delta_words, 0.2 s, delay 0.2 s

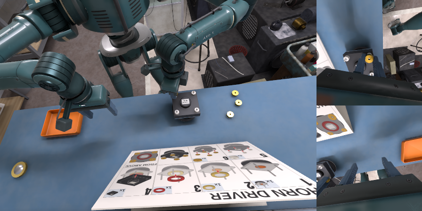R -236 423 197, -1 100 1, -100 -1 -8, 72. L -3 495 300, 0 100 0, 29 0 96, 22. Base. Camera 587, -12 89 45, 99 13 0

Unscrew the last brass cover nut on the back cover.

R right 0 L right 0 ccw 52 close 8 B500500500
